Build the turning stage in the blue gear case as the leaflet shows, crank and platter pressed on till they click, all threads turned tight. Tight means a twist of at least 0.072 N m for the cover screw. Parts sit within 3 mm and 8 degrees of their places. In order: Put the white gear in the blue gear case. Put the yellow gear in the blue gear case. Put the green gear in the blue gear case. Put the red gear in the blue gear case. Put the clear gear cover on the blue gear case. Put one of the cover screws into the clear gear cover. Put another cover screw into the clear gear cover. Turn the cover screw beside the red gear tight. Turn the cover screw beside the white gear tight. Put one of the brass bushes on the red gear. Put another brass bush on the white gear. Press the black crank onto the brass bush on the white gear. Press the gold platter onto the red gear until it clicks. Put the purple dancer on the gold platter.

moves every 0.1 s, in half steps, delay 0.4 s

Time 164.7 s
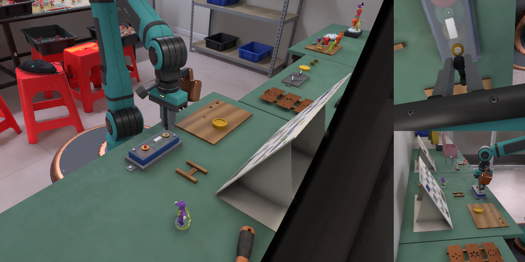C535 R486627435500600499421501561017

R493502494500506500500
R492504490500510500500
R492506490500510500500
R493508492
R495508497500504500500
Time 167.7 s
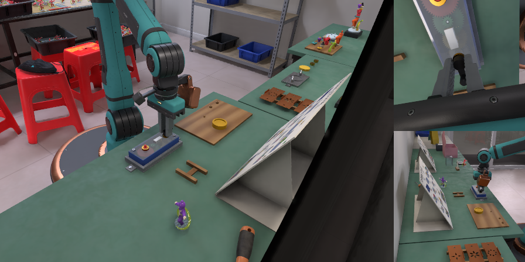C535 R484631433500600500425500566017

hold
R500500500
R500504500
R500510500
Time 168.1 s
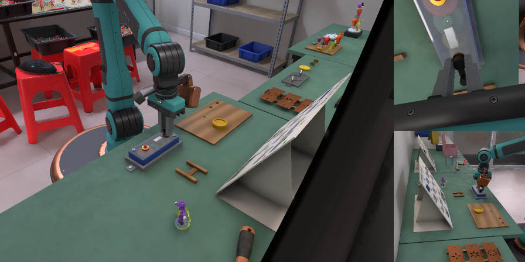C535 R484631433500600500425500566017

R498512502
R498516502
R498520502
R498524502
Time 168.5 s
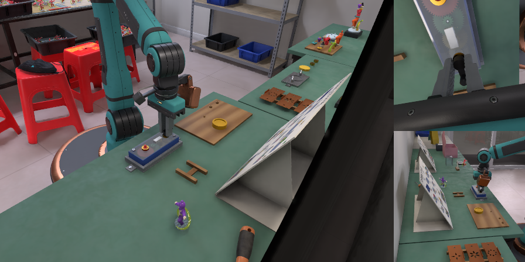C535 R484631433500600500425500566017

R498528502
hold
R500528502
hold
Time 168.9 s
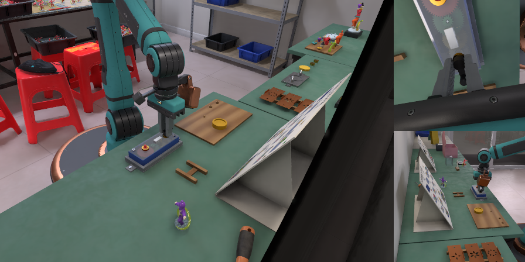C535 R484631433501600499425501566017

hold
R500518502
R500510502
R500502502
R500494502
R500492502
hold
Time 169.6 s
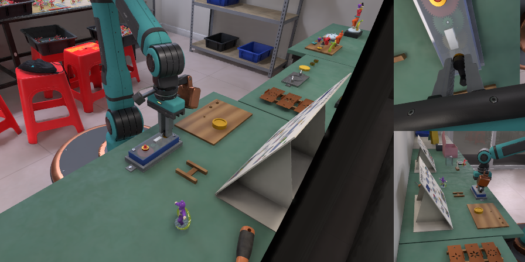C535 R484632433500600499425501566017

R498494502
hold
hold
hold
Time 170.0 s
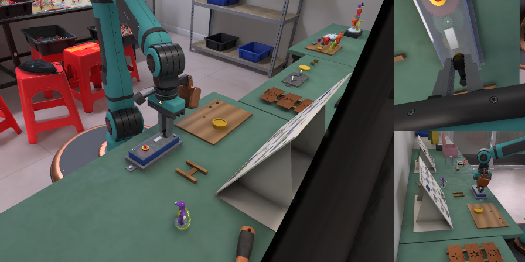C535 R484631433500600500425500566017

hold
R498496502
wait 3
R500498502
R500500502
hold
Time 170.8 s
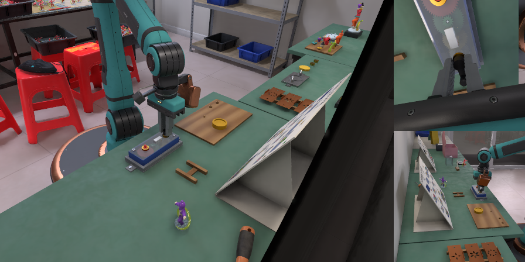C535 R484631433500600500425500566017

R498502502500500500510
R498500502500500500509
hold
hold
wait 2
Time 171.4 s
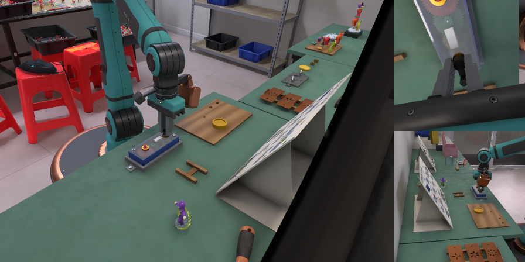C535 R484631433500600500425500566019

R500486500
R500472502500500500538
R507446508
R521430517500498500500
R551438537
R580458556500496500500
